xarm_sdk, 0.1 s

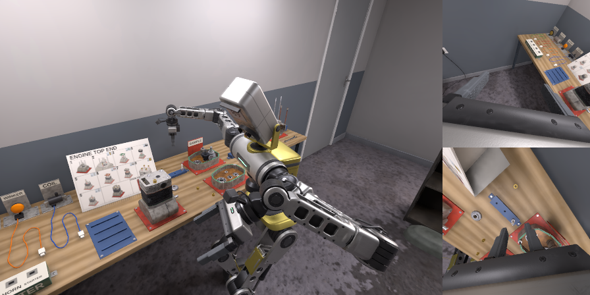R 291 -591 214, 0 1 -100, -19 -98 -1, 35. L 402 349 422, 80 -17 -57, -21 -98 1, 110. Base. Camera 523 738 893, -34 -81 -47, -93 37 4
right.set_servo_cartesian([290.8, -590.9, 214.4, -179.6, -0.1, -11.2])
right.set_gripper_position(271)
left.set_servo_cartesian([401.9, 348.8, 421.9, 179.4, -54.9, -11.5])
left.set_gripper_position(850)
base.move(0.0, 0.0, 0.0)

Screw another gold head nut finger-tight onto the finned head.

right.set_servo_cartesian([291.0, -591.3, 213.9, -179.6, -0.1, -11.2])
left.set_servo_cartesian([402.5, 348.1, 421.8, 179.5, -54.9, -11.6])
base.move(-17.5, -1.3, 4.3)
